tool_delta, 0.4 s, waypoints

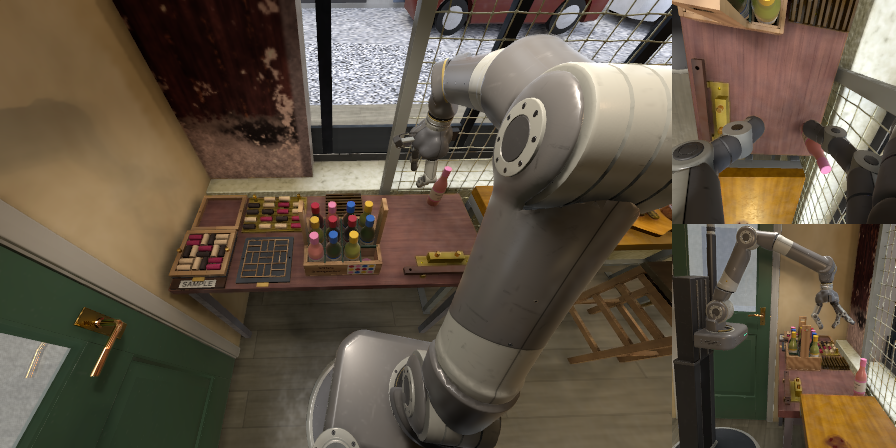R 249 505 570, 2 99 12, -12 -11 99, 42, tips 0 -34 175, 30 119 162, 0 31 178, -30 119 162. Base. Camera 1664, 0 80 60, 100 0 0

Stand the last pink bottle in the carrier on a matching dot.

R422532534494492446501t500500500i500503497m500500500r500505495 B500500501
